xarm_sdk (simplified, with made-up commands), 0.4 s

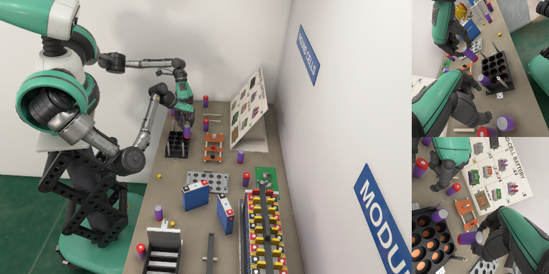R 458 4 948, 8 -26 -96, 97 26 1, 14, tips 16 26 124, 16 65 125, 7 45 63, -10 43 56, -22 41 51. L 456 176 917, 0 -1 -100, -7 100 -1, 32, tips 15 -14 124, 15 -79 126, 6 -43 74, -10 -40 66, -22 -39 59. Base. Camera 322 -1040 1785, 16 74 -65, 98 -20 1
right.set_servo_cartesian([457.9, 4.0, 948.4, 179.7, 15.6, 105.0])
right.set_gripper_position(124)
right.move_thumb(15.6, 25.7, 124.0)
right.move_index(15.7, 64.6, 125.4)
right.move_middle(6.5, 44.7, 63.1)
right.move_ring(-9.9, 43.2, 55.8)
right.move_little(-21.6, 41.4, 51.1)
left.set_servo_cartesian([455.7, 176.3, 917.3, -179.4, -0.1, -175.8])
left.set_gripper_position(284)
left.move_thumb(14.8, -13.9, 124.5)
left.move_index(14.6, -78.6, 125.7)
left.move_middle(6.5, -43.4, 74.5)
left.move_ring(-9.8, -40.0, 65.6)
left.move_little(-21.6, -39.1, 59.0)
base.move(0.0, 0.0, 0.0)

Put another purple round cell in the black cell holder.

right.set_servo_cartesian([446.1, 22.6, 942.8, 179.8, 15.5, 105.1])
right.set_gripper_position(0)
right.move_thumb(17.0, 42.2, 119.3)
right.move_index(17.9, 48.1, 120.3)
right.move_middle(6.6, 44.8, 63.0)
right.move_ring(-10.2, 42.6, 55.9)
right.move_little(-20.9, 40.6, 51.9)
left.set_servo_cartesian([451.3, 213.2, 901.5, -180.0, -0.2, -191.8])
left.move_thumb(14.9, -14.0, 124.5)
left.move_index(14.6, -78.8, 125.7)
left.move_middle(6.5, -43.4, 73.8)
left.move_ring(-9.8, -40.0, 65.8)
left.move_little(-21.3, -39.1, 58.7)
base.move(0.1, 0.2, 0.0)
